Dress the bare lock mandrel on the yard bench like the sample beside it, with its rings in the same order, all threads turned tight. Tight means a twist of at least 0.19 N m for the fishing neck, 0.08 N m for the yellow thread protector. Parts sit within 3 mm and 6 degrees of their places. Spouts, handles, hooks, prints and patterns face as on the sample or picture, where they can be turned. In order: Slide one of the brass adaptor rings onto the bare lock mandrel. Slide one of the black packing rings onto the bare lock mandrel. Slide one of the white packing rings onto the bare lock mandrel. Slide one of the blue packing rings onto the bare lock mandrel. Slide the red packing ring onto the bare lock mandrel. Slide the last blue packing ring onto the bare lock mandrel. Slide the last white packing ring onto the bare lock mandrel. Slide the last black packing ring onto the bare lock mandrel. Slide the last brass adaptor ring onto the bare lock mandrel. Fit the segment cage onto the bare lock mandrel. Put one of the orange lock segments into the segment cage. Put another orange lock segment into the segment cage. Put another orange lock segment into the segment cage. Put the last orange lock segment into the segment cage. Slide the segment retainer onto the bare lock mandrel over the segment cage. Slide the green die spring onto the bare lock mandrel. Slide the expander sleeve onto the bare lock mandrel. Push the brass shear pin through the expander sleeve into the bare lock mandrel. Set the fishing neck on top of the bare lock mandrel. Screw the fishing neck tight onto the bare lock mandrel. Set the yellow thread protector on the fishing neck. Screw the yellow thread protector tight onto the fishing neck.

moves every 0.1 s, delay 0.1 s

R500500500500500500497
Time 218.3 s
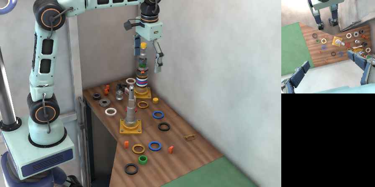C535 R512671547500600500448500585138e430610514

R501505501501502499500
R503512501501504498491
R505522502502507496500
R508531504503511494492
R509538505504513493500
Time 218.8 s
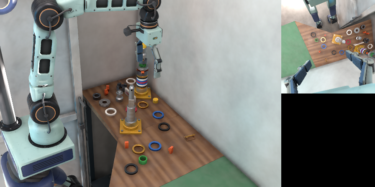C535 R514678547505600502455500590127e429609514

R510542505504515492491
R511544505503515491500
R511543505502515491492
R510541505502515491500
R509538504502513492497
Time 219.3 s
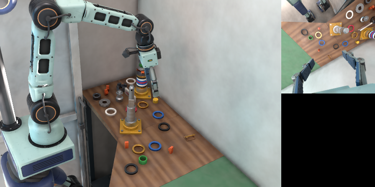C535 R520702550521598503483500599108e428609513

R508530503501510493500
R506521502500508495500
R503512502500504497500
hold
hold
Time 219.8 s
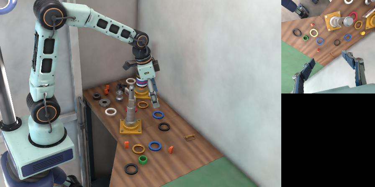C535 R523714551530595500498500600106e431610516

hold
hold
B499500500
B490499500
B475497500
B461495500
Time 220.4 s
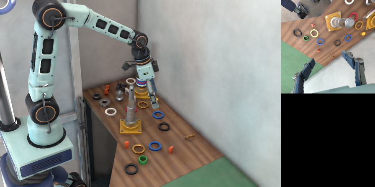C535 R521714550530595500497500600106e429610515

B451493500
B446493499
B448493499
B457495500
B469496500
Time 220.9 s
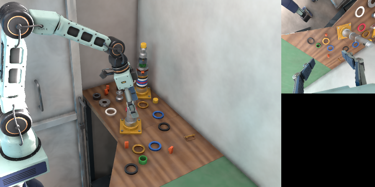C535 R500714532530595501498500600106e409610498

B485498500
hold
hold
hold
hold
